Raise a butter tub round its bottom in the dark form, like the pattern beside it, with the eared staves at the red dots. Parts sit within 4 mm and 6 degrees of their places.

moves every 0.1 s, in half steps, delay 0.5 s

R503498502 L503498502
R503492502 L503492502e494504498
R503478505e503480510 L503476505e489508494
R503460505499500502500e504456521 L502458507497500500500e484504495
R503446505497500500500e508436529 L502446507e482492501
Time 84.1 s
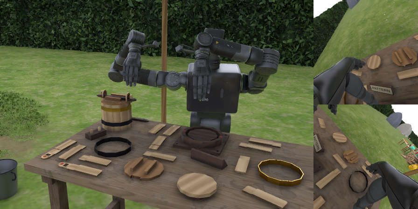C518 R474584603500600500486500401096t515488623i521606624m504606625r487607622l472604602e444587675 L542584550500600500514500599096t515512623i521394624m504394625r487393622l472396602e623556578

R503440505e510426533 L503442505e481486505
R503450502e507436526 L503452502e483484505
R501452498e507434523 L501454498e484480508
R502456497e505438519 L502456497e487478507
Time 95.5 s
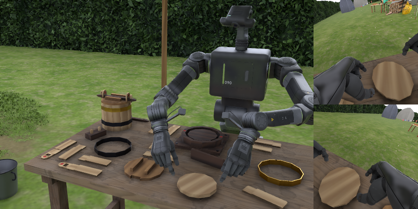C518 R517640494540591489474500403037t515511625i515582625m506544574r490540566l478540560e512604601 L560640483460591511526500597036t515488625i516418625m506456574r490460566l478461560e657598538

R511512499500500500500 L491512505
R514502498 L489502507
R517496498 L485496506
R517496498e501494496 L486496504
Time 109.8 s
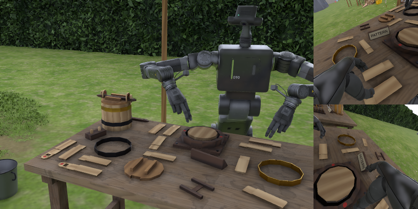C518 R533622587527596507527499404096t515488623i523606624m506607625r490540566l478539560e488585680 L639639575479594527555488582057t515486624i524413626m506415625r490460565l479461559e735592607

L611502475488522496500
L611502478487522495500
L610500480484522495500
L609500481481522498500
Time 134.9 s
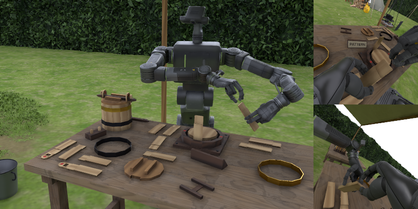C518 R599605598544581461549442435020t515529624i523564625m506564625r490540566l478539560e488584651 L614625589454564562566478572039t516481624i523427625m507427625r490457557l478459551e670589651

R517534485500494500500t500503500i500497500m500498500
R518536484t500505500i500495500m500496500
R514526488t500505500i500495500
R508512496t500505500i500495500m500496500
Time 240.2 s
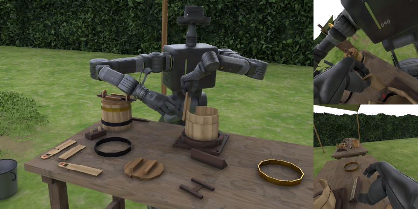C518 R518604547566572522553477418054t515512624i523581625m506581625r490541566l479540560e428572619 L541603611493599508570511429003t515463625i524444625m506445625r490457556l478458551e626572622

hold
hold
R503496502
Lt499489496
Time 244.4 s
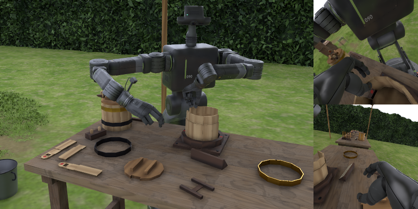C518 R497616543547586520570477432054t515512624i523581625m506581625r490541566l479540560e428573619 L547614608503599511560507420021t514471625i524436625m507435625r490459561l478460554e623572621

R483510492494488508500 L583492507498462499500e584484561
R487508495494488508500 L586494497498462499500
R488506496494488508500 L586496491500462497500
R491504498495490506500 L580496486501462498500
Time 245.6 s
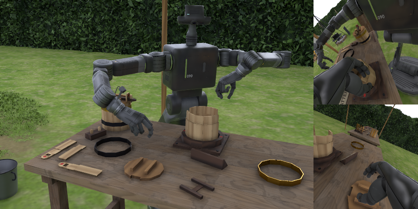C518 R486624536530594518586482452054t515512624i523581625m506581625r490541566l479540560e434572611 L587605611498600508599503486021t514472625i524435625m507435625r490460566l479461559e669565652

B491483464
B486476449
B483472441
L495496503500500500500 B483472441
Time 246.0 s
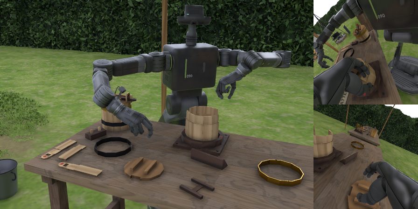C518 R485625536530594518586482452054t515512624i523581625m506581625r490541566l479540560e434572611 L587605611499600508599502486021t514472625i524435625m507435625r490460566l479461559e668565651

B486475449
B490482463
B495491480
hold
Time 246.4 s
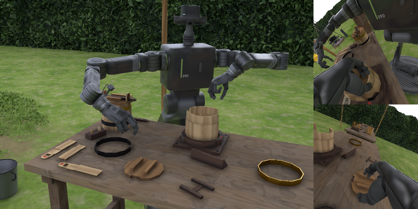C518 R465624544531594515581482444054t515512624i523581625m506581625r490541566l479540560e420572624 L573606608499600508597503477021t514472625i524435625m507435625r490460566l479461559e657565641

hold
hold
hold
hold
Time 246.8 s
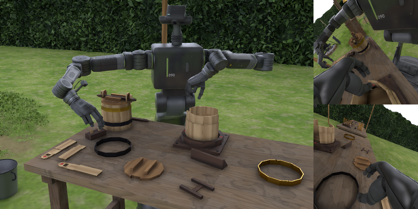C518 R428625563534594509571481432054t515512624i523581625m506581625r490541566l479540560e398572648 L546605609501600508592502461021t514472625i524435625m507435625r490460566l479461559e636565627

hold
hold
hold
R489512507496494512500
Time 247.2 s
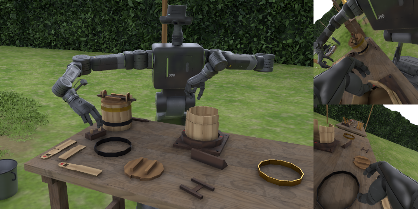C518 R430624562533594509571482432054t515512624i523581625m506581625r490541566l479540560e399572648 L548605608500600509592503461021t514472625i524435625m507435625r490460566l479461559e636565627

R471530511490488523500
R453542511489484527500
R440546509489482527500
R427542499489478524500
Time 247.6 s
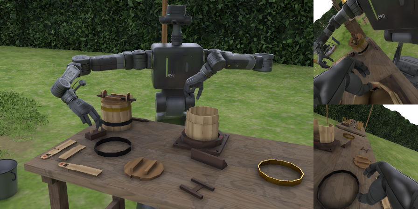C518 R429625562533594509571482432054t515512624i523581625m506581625r490541566l479540560e399572648 L547605608501600508592503461021t514472625i524435625m507435625r490460566l479461559e636565627

R422536489490474523500
R428532484492472519500 L502498501
R443530486494472518500
R466518491496482512500
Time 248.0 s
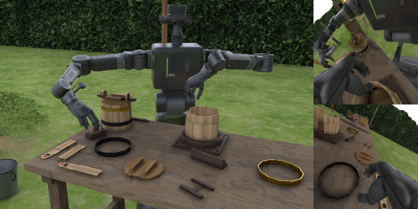C518 R423630563521598506577487438054t515512624i523581625m506581625r490541566l479540560e398573648 L547605608501600508592503461021t514472625i524435625m507435625r490460566l479461559e636565627

hold
hold
hold
hold
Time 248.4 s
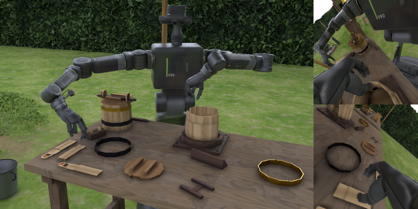C518 R406640561504600501589497455054t515512624i523581625m506581625r490541566l479540560e404576638 L547605608501600508592503461021t514472625i524435625m507435625r490460566l479461559e636565627

R502534501
R500568503e515526481
R501572506
R500548503t500503500i500497500m501497500
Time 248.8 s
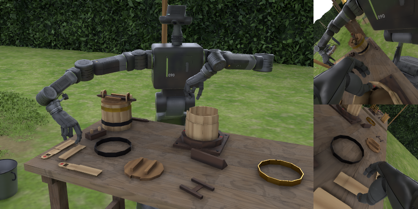C518 R402642560500600500592500460054t515512624i523581625m506581625r490541566l479540560e405577636 L547605608501600508592503461021t514472625i524435625m507435625r490460566l479461559e636565627

R500528503t500509500i500492500m501491500
R503516502t500512500i500488500m500488500
R503506502t500511500i500488500m500489500
Rt500500499i501500500m500499500
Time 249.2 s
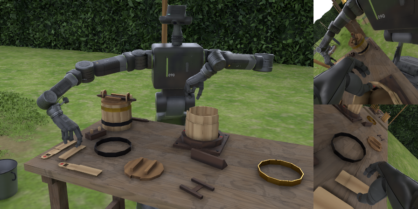C518 R402649560500600500592500460054t515512624i523581625m506581625r490541566l479540560e406580635 L547605608501600508592503461021t514472625i524435625m507435625r490460566l479461559e636565627

Rt500506499i500500499m500499499r500500499l500500499
Rt500511498i500499499m500498498r500500497l500500497
Rt501513498i499497499m500496498
R502496501i499495499m500495498r500500497l501500497
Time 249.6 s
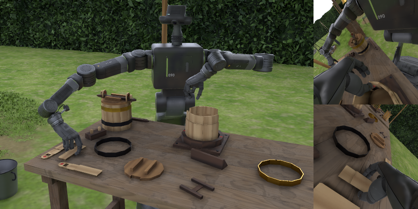C518 R402657560500600500592500460041t515518625i523574625m507574626r490541566l479540560e408583633 L547605608501600508592503461021t514472625i524435625m507435625r490460566l479461559e636565627

R503478502r500500497l501501498
R503458502m499494499l501501498
R500454503r500500497l500500498
R502464504
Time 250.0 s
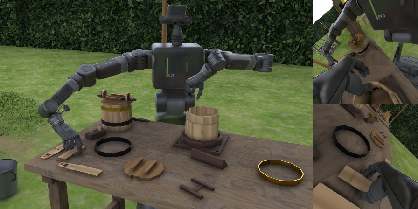C518 R402657560500600500592500460040t515518624i524573625m507573625r490541564l479540558e408584632 L547605608501600508592503461021t514472625i524435625m507435625r490460566l479461559e636565627

Rr500501497l500500498
R502492501
R502496501
Rr500501498l500501498
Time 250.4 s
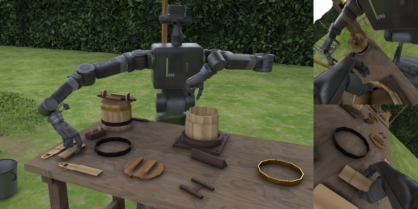C518 R402653560500600500592500460039t515519624i523573625m507573625r490540561l479540555e407582634 L547605608501600509592503461021t514472625i524435625m507435625r490460566l479461559e636565627

hold
R515482504505502504500 L498498503493504502500
R537460508516504512500t500511499r499501499 L493498502482514504500
R560442514524504519500e489456511 L487498500473520505500
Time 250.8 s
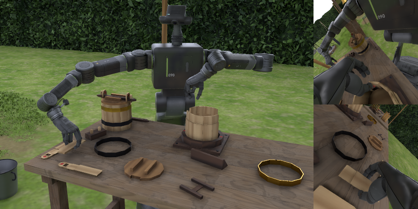C518 R402649560500600500592500460039t515519624i523573625m506572625r490541558l479540553e406580635 L547605608501600508592503461021t514472625i524435625m507435625r490460566l479461559e636565627

R574438520526504518500e493456505 L482500496471522505500
R581442520525502517500 L479502494469522507500
R584448523523502516500 L475502493471524508500
R585454521522502514500 L473502492471522508500
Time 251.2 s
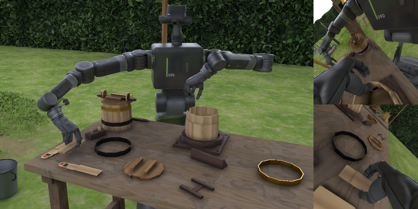C518 R403648560499600501592501460039t515519624i523573625m506572625r490542557l478541551e405579636 L546605608500600507592502460021t514472625i524435625m507435625r490460566l479461559e636565627

R588456521521502512500 L471502492471522508500
R591456520521502512500 L469502491471524508500
R589458519520500510500e523476467 L469500491472524506500e481494488
R592460516518500509500 L466496491472524506500
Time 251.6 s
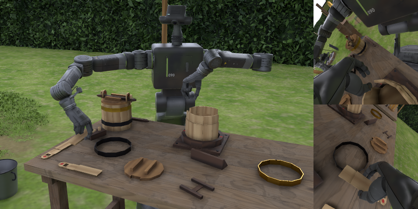C518 R416637564486597518589520459038t515519625i523573625m506573625r490543556l478541551e404571637 L543606606497599487585496447021t514472625i524435625m507435625r490460566l479461559e634565625

R593462514518500509500 L466492491471522508500
R591464513518500509500 L465490493471524508500
R591464510517500508500 L467486494472524506500
R595464509518500506500e550478450 L464480494472524506500
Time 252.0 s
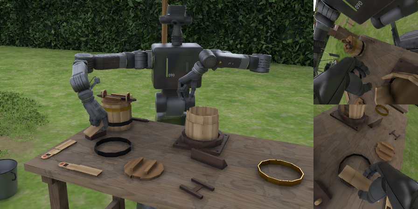C518 R436627570476591534586536463038t515519625i523573625m506573625r490543556l478541551e407566632 L535606603487593466574487434021t514472625i524435625m507435625r490460566l479461559e630565622

R593464507518500506500e556476448 L464474494472524506500
R593464504519500505500e561478449 L467470497472526506500
R592466503519500505500t499511498m501495499 L468468498472526506500
R593466502521500506500 L468466498474526507500
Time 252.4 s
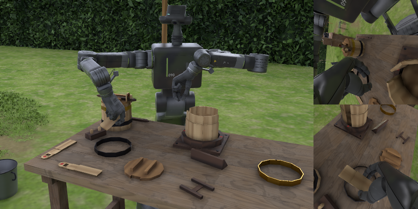C518 R454619573470584545583547469038t515519625i523573625m506573625r490543556l478541551e415562623 L527605600476584451562475426021t514472625i524435625m507435625r490460566l479461559e625565620

R594464500522502504500 L467464497473526505500e478484493
R587466500522502504500 L468472492475526503500e478486493
R573470501522502502500 L467480490475526503500
R552480502517500501500 L476488491480520502500
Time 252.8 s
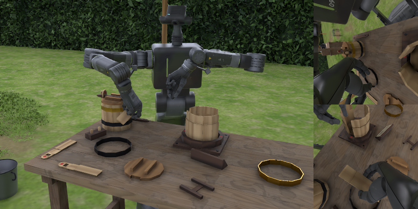C518 R473612574466576556581554476038t515519625i523573625m506573625r490543556l478541551e427558613 L519599598463572442550462422021t514472625i524435625m507435625r490460566l479461559e621564617

L488492496489510501500
R506496502t502511498
hold
hold
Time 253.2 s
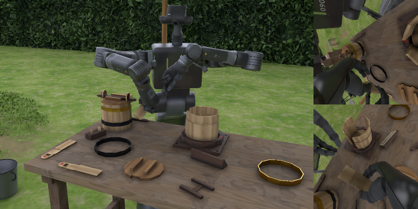C518 R490605574464566566579559483038t514520625i523573625m507573626r490543556l478541551e440556606 L512593596451561438538451422021t514472625i524435625m507435625r490460566l479461559e617561616

hold
hold
hold
L503498502
